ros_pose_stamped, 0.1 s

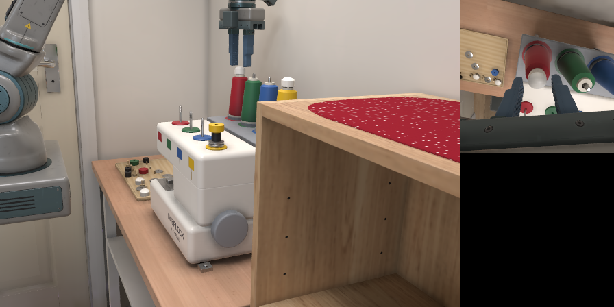R 580 -80 1067, 0 0 -100, 30 -95 0, 36. Camera 114 -1116 1160, 38 88 -27, 92 -39 2
pose: {position: {x: 0.5797, y: -0.0801, z: 1.0668}, orientation: {x: 0.988, y: 0.151, z: 0.001, w: 0.001}}
gripper: {position: 0.0362}

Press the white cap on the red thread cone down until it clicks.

pose: {position: {x: 0.5797, y: -0.0806, z: 1.0657}, orientation: {x: 0.988, y: 0.151, z: 0.001, w: 0.001}}
gripper: {position: 0.0394}
